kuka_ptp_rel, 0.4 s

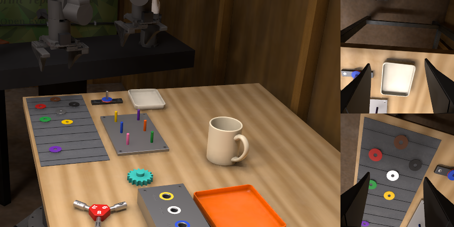R joints 26 24 84 70 91 25, 369 -136 935, 4 0 -100, -1 100 0, 75. L joints 31 15 91 74 90 31, 308 126 963, 1 0 -100, 0 100 0, 75. Camera 1799 -567 1493, -79 44 -42, 46 89 7

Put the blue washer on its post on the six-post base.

R: PTP_REL {A1 0.92, A2 -1.33, A3 1.28, A4 -1.62, A5 1.30, A6 0.78}
R: GRIP(46.3)
L: PTP_REL {A1 -3.09, A2 -2.32, A3 2.96, A4 -0.57, A5 0.01, A6 -3.12}
